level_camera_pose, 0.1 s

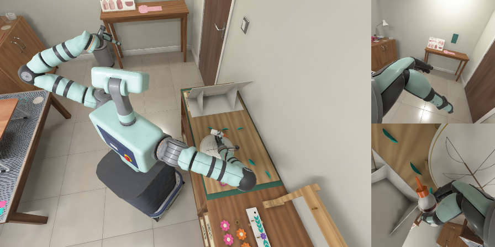R 227 974 568, -21 -27 94, -4 96 27, 28, tips 13 16 104, 18 56 105, 3 58 105. L -377 526 890, 61 57 55, 67 0 -74, 81, tips 13 10 103, 18 -89 104, 3 -89 105. Base. Camera 1065, 1 83 55, 100 -1 0
R557743392479473594496596527028t500500500i500500500m500500500 L406631472561557555567500426081t500500500i500500500m500500500 B500500500

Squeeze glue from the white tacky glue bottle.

R558743392486474596483596524013t502512498i499491498m500497499
